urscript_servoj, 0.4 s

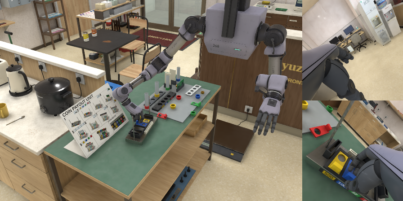R joints 10 35 64 71 -95 -118, 354 -452 57, 3 5 -100, -19 98 4, 23, tips 15 28 125, 22 66 125, 5 66 125, -11 40 66, -27 38 60. L joints 0 12 138 7 -81 11, 470 293 367, 34 -3 -94, -94 -3 -33, 96, tips 15 12 123, 26 -105 124, 5 -106 125, -16 -106 122, -40 -102 103. Torso joints 669. Base. Camera 1513 393 1116, -71 -45 -53, -52 85 -3
servoj([0.1718, 0.6144, 1.1219, 1.2477, -1.6599, -2.0634]) # right
rq_move(194) # right
set_thumb([0.015, 0.028, 0.125]) # right
set_index([0.022, 0.066, 0.125]) # right
set_middle([0.005, 0.066, 0.125]) # right
set_ring([-0.011, 0.040, 0.066]) # right
set_little([-0.027, 0.038, 0.060]) # right
servoj([0.0007, 0.2037, 2.4024, 0.1249, -1.4050, 0.1917]) # left
rq_move(0) # left
set_thumb([0.015, 0.012, 0.123]) # left
set_index([0.026, -0.105, 0.124]) # left
set_middle([0.005, -0.106, 0.125]) # left
set_ring([-0.016, -0.106, 0.122]) # left
set_little([-0.040, -0.102, 0.103]) # left
set_torso([0.669])
set_base([0.000, 0.000, 0.0000])

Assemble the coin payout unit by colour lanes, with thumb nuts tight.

servoj([0.0514, 0.7116, 1.3922, 1.3815, -1.6598, -1.8765]) # right
set_thumb([0.015, 0.027, 0.124]) # right
servoj([0.0005, 0.2045, 2.4025, 0.1253, -1.4049, 0.1922]) # left
